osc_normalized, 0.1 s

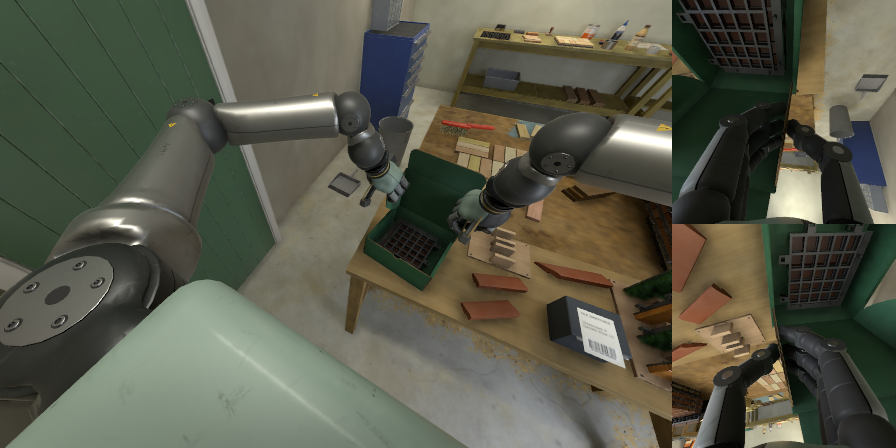R 602 -60 226, 40 7 -92, 9 99 11, 0, tips 0 -12 144, 23 2 145, 0 4 146, -23 6 147. L 634 145 215, 52 -22 -83, 27 96 -9, 0, tips 0 10 144, 23 -5 146, 0 -6 146, -23 -7 146. Base. Camera 121 39 671, 55 32 -77, 50 -86 0

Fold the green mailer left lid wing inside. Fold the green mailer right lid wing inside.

[-0.041, 0.017, -0.039, 0.025, -0.107, -0.031, 1.00, 0.000, 0.000, 0.000, 0.000, 0.000, 0.000, 0.000, 0.000, 0.000, 0.000, 0.000, 0.000, -0.046, -0.002, -0.035, -0.051, -0.085, 0.027, 1.00, 0.000, 0.000, 0.000, 0.000, 0.000, 0.000, 0.000, 0.000, 0.000, 0.000, 0.000, 0.000, 0.000, 0.000, 0.000]
